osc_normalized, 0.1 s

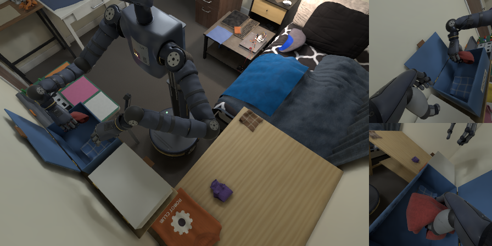R 590 -73 391, 0 -3 -100, 1 100 -3, 17, tips 15 32 125, 21 65 125, 4 64 125, -13 59 122, -28 61 110. L 514 212 538, 23 -17 -96, -77 57 -29, 50, tips 15 -14 124, 21 -79 126, 4 -79 125, -12 -80 122, -28 -82 109. Base. Camera 505 690 1310, -30 -32 -90, -68 73 -3

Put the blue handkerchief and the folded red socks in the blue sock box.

[0.002, -0.001, -0.064, -0.045, 0.001, 0.001, 0.69, 0.000, 0.000, 0.000, 0.000, 0.000, 0.000, 0.000, 0.000, 0.000, 0.000, 0.000, 0.000, 0.000, 0.000, 0.000, -0.003, 0.013, 0.002, -0.008, -0.014, 0.031, -0.04, 0.000, 0.000, 0.000, 0.000, 0.000, 0.000, 0.000, 0.000, 0.000, 0.000, 0.000, 0.000, 0.000, 0.000, 0.000, 0.000, 0.000, 0.000]
